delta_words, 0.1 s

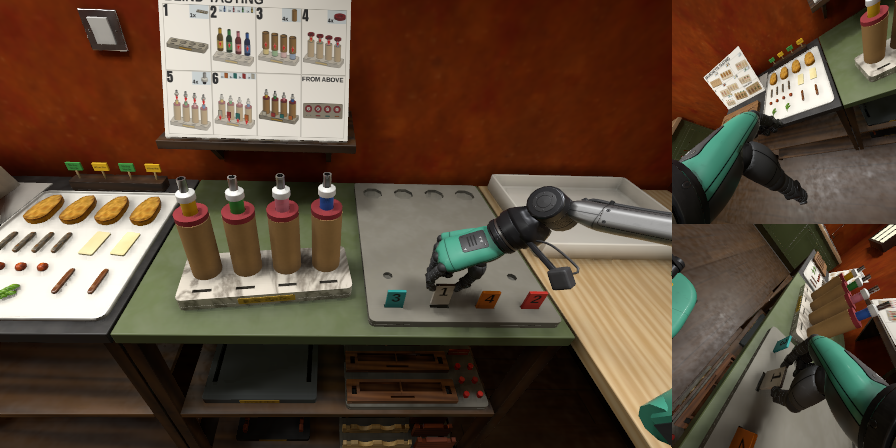R 218 462 407, -1 98 18, -100 -1 0, 17, tips 15 24 124, 15 69 125, 6 44 71, -10 40 63, -21 40 57. L -486 296 137, 0 100 0, 37 0 -93, 96, tips 15 12 123, 21 -106 124, 4 -106 125, -13 -107 122, -28 -104 102. Base. Head -22 33. Camera 538, 2 62 78, 100 -4 0

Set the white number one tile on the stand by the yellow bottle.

R left 28 up 35 near 1 tipaway 0 close 15t501519495i502481495m500500498r500500497l500500498 L right 0 B500500500 E501499
